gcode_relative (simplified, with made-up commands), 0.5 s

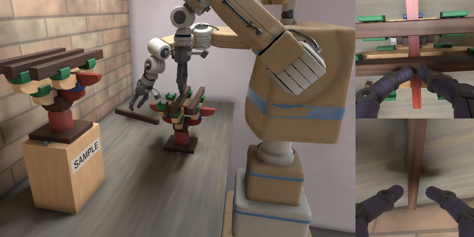R 605 -199 59, 46 -18 -87, 36 93 0, 27, tips 0 -22 146, 0 21 147. L 344 19 223, 0 0 -100, 2 100 0, 4, tips 0 11 146, 0 -9 146. Base. Camera 160 937 487, 20 -91 -37, -98 -22 1

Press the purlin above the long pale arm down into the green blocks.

T1 G91 G1 X-0.3 Y-0.6 Z-11.6 A0.0 B0.0 C0.0 S30.4
T1 M100 (thumb) 0.0 -1.8 -0.1
T1 M100 (index) 0.0 2.1 0.0
T2 G91 G1 X1.0 Y-2.5 Z-0.8 A0.1 B-0.2 C0.3 S4.0
